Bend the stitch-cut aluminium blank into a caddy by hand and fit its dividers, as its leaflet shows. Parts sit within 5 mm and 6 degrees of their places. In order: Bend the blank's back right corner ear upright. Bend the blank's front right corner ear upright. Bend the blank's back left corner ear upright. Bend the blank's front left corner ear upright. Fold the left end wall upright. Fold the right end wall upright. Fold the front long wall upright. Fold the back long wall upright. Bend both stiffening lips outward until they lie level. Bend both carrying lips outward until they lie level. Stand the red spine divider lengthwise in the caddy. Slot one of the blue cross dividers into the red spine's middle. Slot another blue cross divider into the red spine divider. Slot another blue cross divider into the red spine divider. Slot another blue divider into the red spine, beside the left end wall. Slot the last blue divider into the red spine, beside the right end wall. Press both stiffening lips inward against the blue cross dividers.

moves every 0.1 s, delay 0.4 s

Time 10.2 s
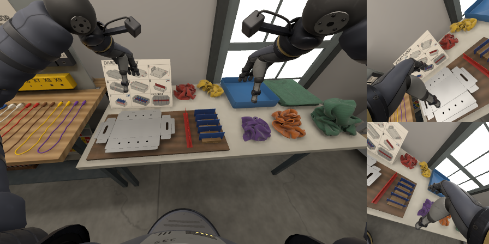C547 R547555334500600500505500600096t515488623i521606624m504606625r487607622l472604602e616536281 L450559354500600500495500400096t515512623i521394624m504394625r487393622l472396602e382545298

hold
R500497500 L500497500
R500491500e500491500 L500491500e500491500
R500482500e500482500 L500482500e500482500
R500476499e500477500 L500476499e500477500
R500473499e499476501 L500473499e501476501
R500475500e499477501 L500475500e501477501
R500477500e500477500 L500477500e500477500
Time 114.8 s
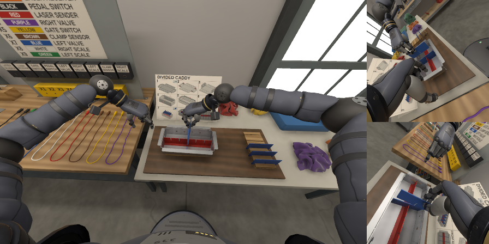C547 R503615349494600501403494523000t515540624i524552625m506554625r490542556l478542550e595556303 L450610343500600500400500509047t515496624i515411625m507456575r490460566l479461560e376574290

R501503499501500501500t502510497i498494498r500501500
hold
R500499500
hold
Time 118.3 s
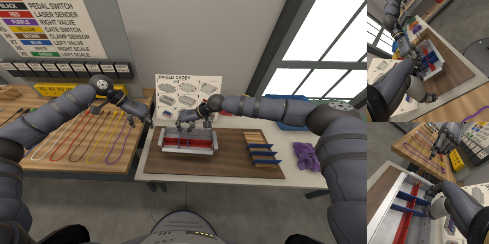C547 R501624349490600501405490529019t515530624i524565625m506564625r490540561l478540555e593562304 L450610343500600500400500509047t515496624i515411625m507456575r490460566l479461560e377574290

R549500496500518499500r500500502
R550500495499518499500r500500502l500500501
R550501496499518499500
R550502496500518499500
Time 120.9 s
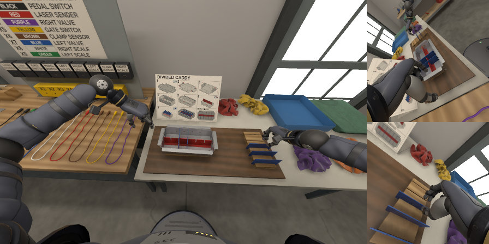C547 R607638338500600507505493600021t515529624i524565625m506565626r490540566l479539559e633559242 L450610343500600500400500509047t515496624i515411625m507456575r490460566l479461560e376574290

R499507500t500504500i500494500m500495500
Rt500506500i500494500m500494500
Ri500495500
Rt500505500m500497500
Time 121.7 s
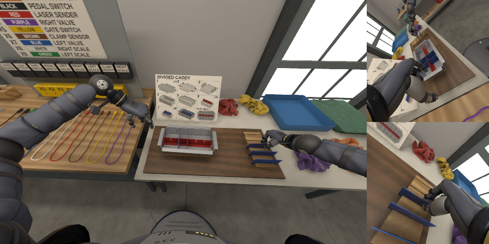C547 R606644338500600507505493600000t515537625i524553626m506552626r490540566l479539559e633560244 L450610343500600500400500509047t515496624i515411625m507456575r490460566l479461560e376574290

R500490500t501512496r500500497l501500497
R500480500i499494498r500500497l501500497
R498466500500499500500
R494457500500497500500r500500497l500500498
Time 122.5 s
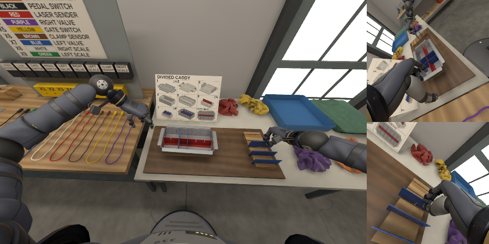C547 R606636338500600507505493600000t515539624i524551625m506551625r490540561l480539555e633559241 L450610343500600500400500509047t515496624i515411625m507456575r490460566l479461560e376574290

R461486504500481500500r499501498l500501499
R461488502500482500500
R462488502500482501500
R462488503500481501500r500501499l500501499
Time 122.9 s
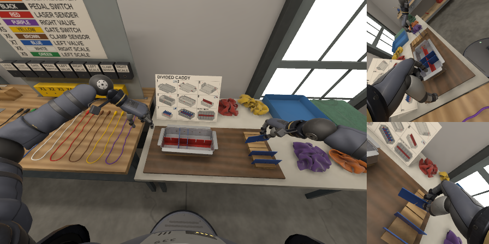C547 R594624339499600507486493599000t515539624i524551625m506551625r491541558l479540553e633557242 L450610343500600500400500509047t515496624i515411625m507456575r490460566l479461560e376574290

R462489504500482500500
R462491504500482500500
R461493503500482500500
R461495503499482500500e488495529
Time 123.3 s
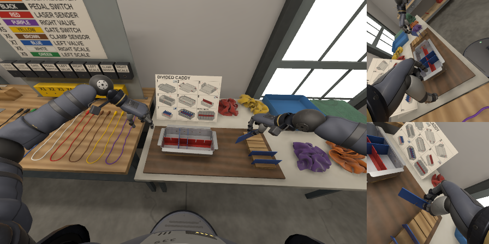C547 R577619341498600506459493591000t515539624i524551625m506551625r490542557l479541552e632555250 L450610343500600500400500509047t515496624i515411625m507456575r490460566l479461560e376574290

R462498503499481500500e486496530 Le499499499
R462499503500481501500e484499531
R462501503500482501500
R462501503500482500500
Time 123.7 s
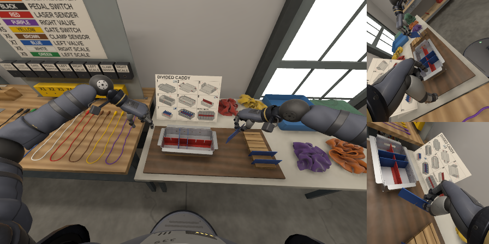C547 R561615342496600506436493576000t515539624i524551625m506551625r490542556l478542551e629554262 L450610343500600500400500509047t515496624i515411625m507456575r490460566l479461560e376574290

R462501503500482500500
R462500503500482500500
R462501503500482501500e475505530
R462500503500482501500e473503529
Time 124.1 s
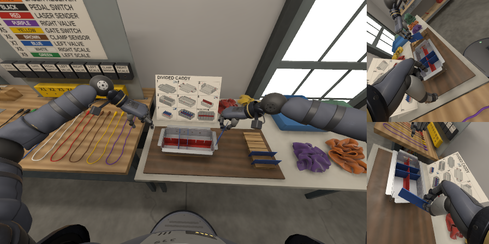C547 R544615344495600504417494555000t515539624i524551625m506551625r490542556l478542551e622554275 L450610343500600500400500509047t515496624i515411625m507456575r490460566l479461560e376574290

R465502503500483500500
R469504503500486500500
R481509501500491500500
R493511500
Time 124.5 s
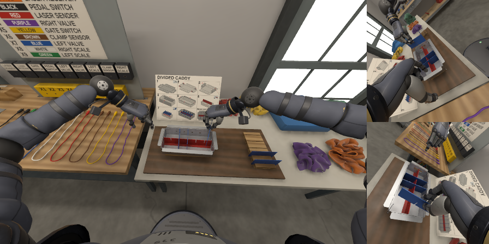C547 R527615346494600502405493530000t515539624i524551625m506551625r490542556l478542551e612556288 L450610343500600500400500509047t515496624i515411625m507456575r490460566l479461560e376574290

R499508500
hold
hold
hold
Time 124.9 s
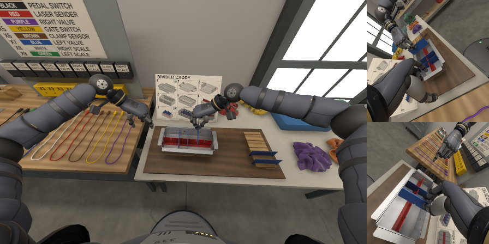C547 R515617347494600500401494510000t515539624i524551625m506551625r490542556l478542551e603558298 L450609343500600500400500509047t515496624i515411625m507456575r490460566l479461560e377573290

R498503501499500498500
R497507502497500496500
R498513501
R499518501
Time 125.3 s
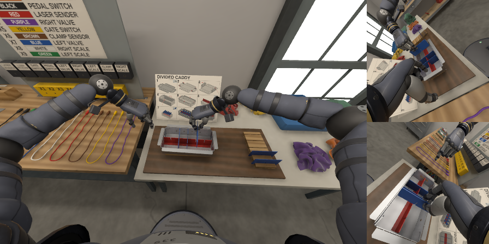C547 R514619347494600501401494510000t515539624i524551625m506551625r490542556l478542551e602560298 L450609343500600500400500509047t515496624i515411625m507456575r490460566l479461560e376573290

R500522500
R501521500e497509501
R501516500e496505502
R500511500
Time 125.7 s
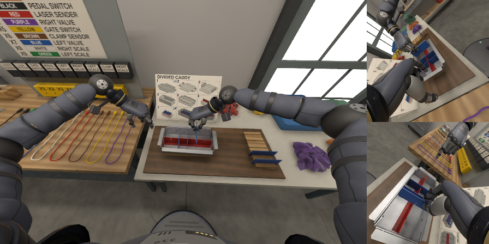C547 R513622348497600498401497510000t515539624i524551625m506551625r490542556l478542551e599560300 L450609343500600500400500509047t515496624i515411625m507456575r490460566l479461560e376573290

R500511500
R500512500
R500511500
R500510500
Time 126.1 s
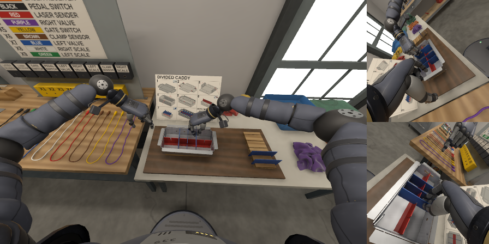C547 R513631348497600498401497510000t515539624i524551625m506551625r490542556l478542551e598565301 L450610343500600500400500509047t515496624i515411625m507456575r490460566l479461560e376574290

R500506500
hold
Rt501513496i498494498m500496499r500501500
hold
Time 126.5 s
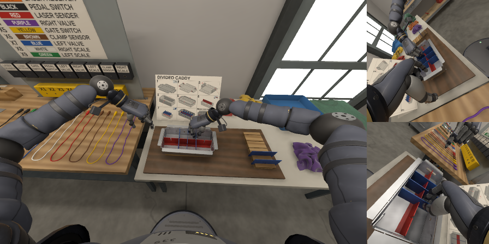C547 R513636348497600498401497510000t515539624i524551625m506551625r490542556l478542551e597568300 L450610343500600500400500509047t515496624i515411625m507456575r490460566l479461560e376574290

Rt501509497i498495498m500497499
Rt500503499i500498499m500499499r500499500
R499500500t500499500i500501500m500500499
R500498500t500498500i500502500m500502500
R500495500t500497500i500504500m500503500
R500483500t500496500i500505500m500505500
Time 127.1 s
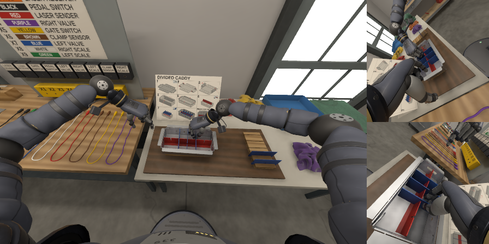C547 R513637348497600498401497510000t515539625i524551626m506551626r490543556l478542551e597568301 L450610343500600500400500509047t515496624i515411625m507456575r490460566l479461560e376574290

R502473499500501500500t500491500i500511500m500511500r500500503l500500503
R514473497500506500500t500494500i500510500r500499504l500499503e518481490
R528479494500513500500r500498507l501498506e527480482
R537488492500517500500l500499504e533484474
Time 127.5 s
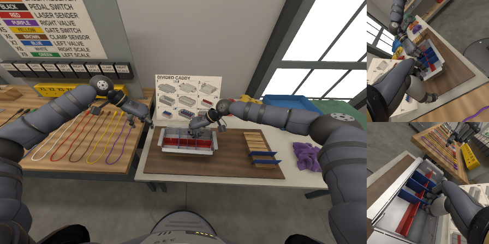C547 R513636348497600498401497510003t515536625i524554625m506554625r490542556l478542551e597568300 L450610343500600500400500509047t515496624i515411625m507456575r490460566l479461560e376574290

R540495491501518500500m500501500r500499504l500500503e533488470
R540500491501519500500l500500502e531491468
R539500492500519500500r500500502
R539500492500519500500
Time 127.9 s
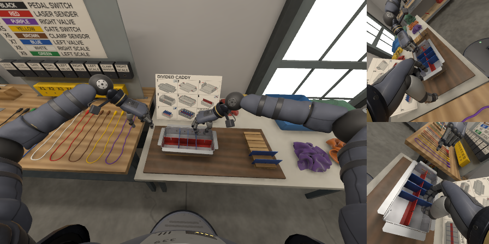C547 R519625346497600498402497519020t515529625i524564625m507564625r490541560l478540554e605560296 L450609343500600500400500509047t515496624i515411625m507456575r490460566l479461560e377573290

R540501492501519500500l500500501
R540502491501519500500r500500501
R540503491500518500500
R540503492500518500500l500499501
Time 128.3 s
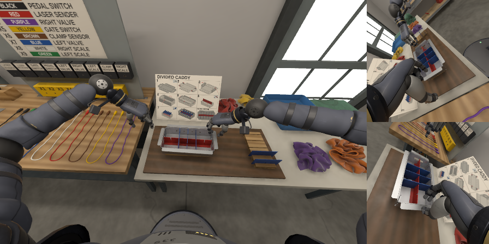C547 R539624342497600501413497549021t515529625i524565625m507565625r490540565l479540558e618556282 L450609343500600500400500509047t515496624i515411625m507456575r490460566l479461560e376573290

R540504492501519500500e513500467
R539506492501519500500
R539506492500519500500l501500500
R540506491500519500500
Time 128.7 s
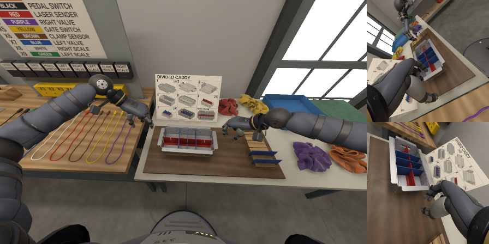C547 R556625338497600503430496572021t515529625i524565625m507565625r490540566l478540559e627556267 L450609343500600500400500509047t515496624i515411625m507456575r490460566l479461560e376574290

R540506492501519499500
R540507492501519499500
R539507492500519500500
R540506492501519500500
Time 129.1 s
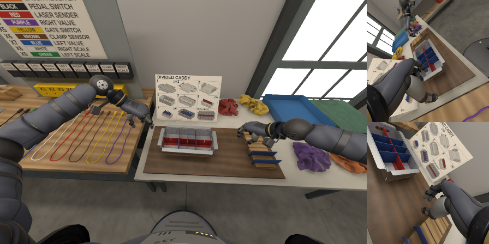C547 R573628334497600504454495589021t515529625i524565625m507565625r490540566l479539560e632557252 L450610343500600500400500509047t515496624i515411625m507456575r490460566l479461560e376574290

R539506492501518500500
R536509492501517500500
R531512493500515500500
R519514496500509499500
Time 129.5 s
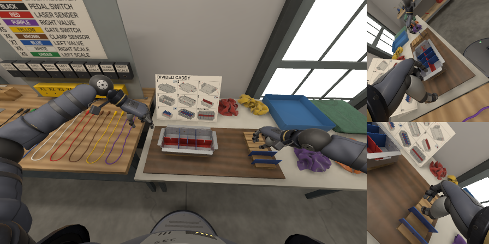C547 R591631330499600506481494598021t515529625i524565625m507565625r490540566l479539559e634558239 L450610343500600500400500509047t515496624i515411625m507456575r490460566l479461560e376574290

R507514499
R500509500
R500503500500500500500
hold
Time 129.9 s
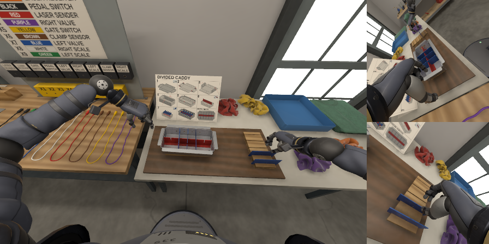C547 R605635327500600507505493600021t515529625i524565625m507565625r490540566l479539559e634558231 L450610343500600500400500509047t515496624i515411625m507456575r490460566l479461560e376574290

hold
R499506499t500506500i500495500m500495500
R498512498
R499514498t500506500i499495500m500495500
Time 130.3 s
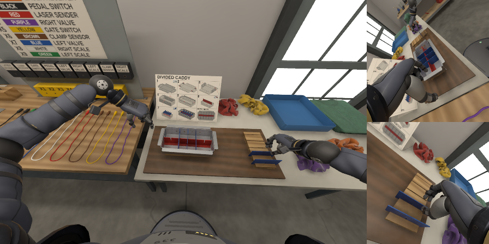C547 R606638327500600507505493600021t515529625i524565625m507565625r490540566l479539559e634558232 L450610343500600500400500509047t515496624i515411625m507456575r490460566l479461560e376574290

R500512499t500506500i499494500m500494500
R500507499t500505500i500495500m500495500
Rt500505500i500494500m500494500
R500500500t500506500i500494500m500494500
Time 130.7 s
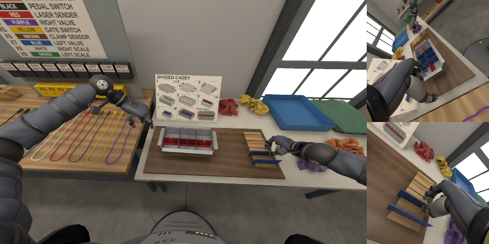C547 R606641326500600507505493600013t515533625i524561626m507561626r490540566l479539559e634558233 L450610343500600500400500509047t515496624i515411625m507456575r490460566l479461560e376574290

Rt500504499i500497499m500497499
Rt501508497i499497498m499497498r500501498l500500499
R500500500t501513495i498496498m499496497r500500497l500500497
Ri498495498m499495497
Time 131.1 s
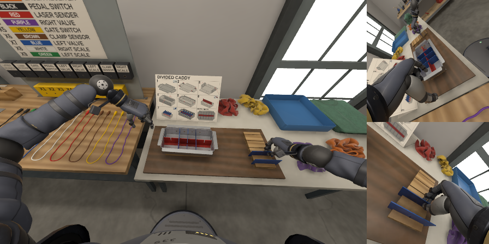C547 R606644326500600507505493600001t515539625i524555626m507554626r490540566l479539559e634559234 L450610343500600500400500509047t515496624i515411625m507456575r490460566l479461560e376574290

R500498500i499494498m500494497r500500497
R500490500r500500497l501501498
R499480500l501501498
R497465500500499500500r500500497l501501498
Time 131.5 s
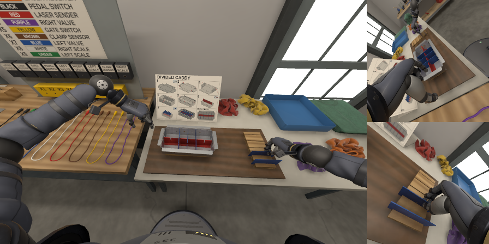C547 R606644326500600507505493600000t515541624i523554626m506554625r490540564l479539558e634559234 L450610343500600500400500509047t515496624i515411625m507456575r490460566l479461560e376574290

R492456501500497500500l500500498
R475463504500491500500r500500497l500500498
R459475507499486500500
R450482510499483500500r499501498l500501498
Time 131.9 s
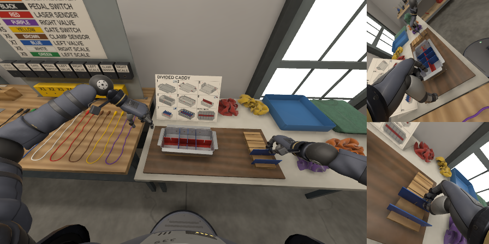C547 R605638326501600507505493600000t515541624i524553625m507553625r491540561l479540555e634558232 L450610343500600500400500509047t515496624i515411625m507456575r490460566l479461560e376574290

R449484510500482500500
R449484509500482500500e497496531 Le500501500
R449483508500482500500r500501499l500501499
R449484509500482500500
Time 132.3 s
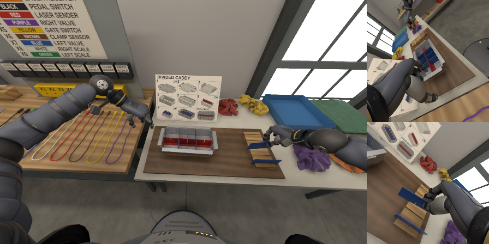C547 R593624329500600507490493599000t515541624i524553625m507553625r491540558l479540553e634557232 L450610343500600500400500509047t515496624i515411625m507456575r490460566l479461560e376574290

R448490508500482501500
R448493509500481501500r500502499
R448496509500481500500e483494545
R447498510500481500500e480492546
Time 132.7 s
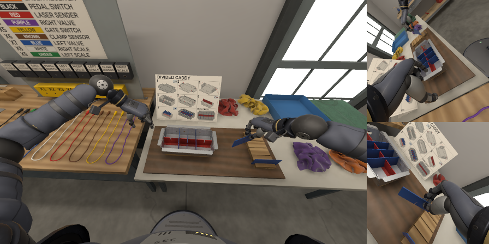C547 R571617333498600506464493593000t515541624i524553625m507553625r490541557l478541551e633556246 L450610343500600500400500509047t515496624i515411625m507456575r490460566l479461560e376574290

R447500510500482501500e475495546
R447501509500482501500e472498544
R447500509500481500500e470498542
R447500509500481500500e466499541
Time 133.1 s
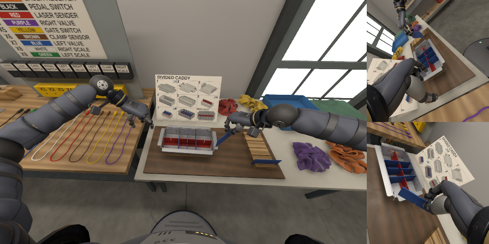C547 R548614337497600505439494579000t515541624i524553625m507553625r490543556l478542551e628554264 L450610343500600500400500509047t515496624i515411625m507456575r490460566l479461560e376574290

R447500509500482501500e462502539
R447500509500482501500e461503535
R448501509500481500500
R448500509500481500500
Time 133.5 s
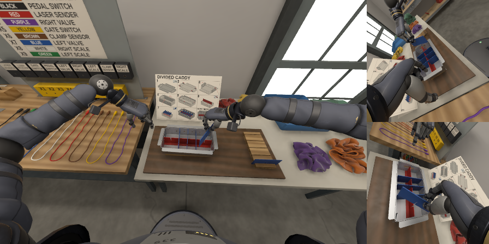C547 R524614342495600504419494559000t515541624i524553625m507553625r490543556l478542551e616552284 L450610343500600500400500509047t515496624i515411625m507456575r490460566l479461560e376574290

R448500509501482501500
R451503508501483501500
R458505507500485500500e456513517
R474508504500491500500e472510509
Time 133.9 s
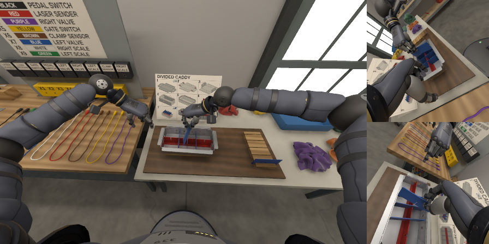C547 R501614346495600501406494534000t515541624i524553625m507553625r490543556l478542551e599553300 L450609343500600500400500509047t515496624i515411625m507456575r490460566l479461560e376574290

R490510501e489508503
R499508500e499505500
R501502500501500501500
hold
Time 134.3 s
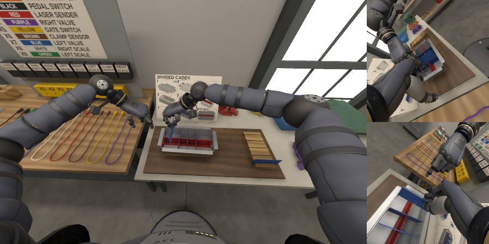C547 R482617350494600500401494510000t515541624i524553625m507553625r490543556l478542551e579561311 L450610343500600500400500509047t515496624i515411625m507456575r490460566l479461560e377574290

hold
R500502502499500501500
R501506504t502512496i498494498
R501513503499500501500
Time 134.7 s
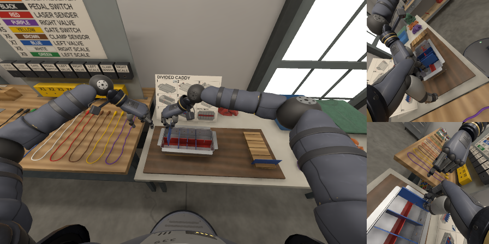C547 R480619350493600501401493509000t515541624i524553625m507553625r490543556l478542551e576562312 L450610343500600500400500509047t515496624i515411625m507456575r490460566l479461560e376574290

R500519501
R500521499
R501521500
R501518501e497508500
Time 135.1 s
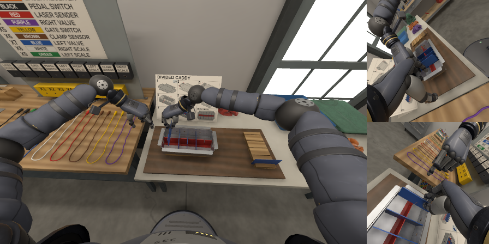C547 R481621351492600500401492509000t515541624i524553626m507553625r490543556l478542551e576564311 L450610343500600500400500509047t515496624i515411625m507456575r490460566l479461560e376574290

R501516500e496505501
R501515500
R501516500
R501518500
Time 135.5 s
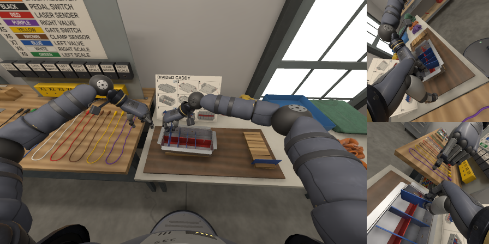C547 R481629351492600500401492509000t516541624i523554626m507553625r490543556l478542551e575569311 L450610343500600500400500509047t515496624i515411625m507456575r490460566l479461560e376574290

R501521499
R502521499
hold
hold
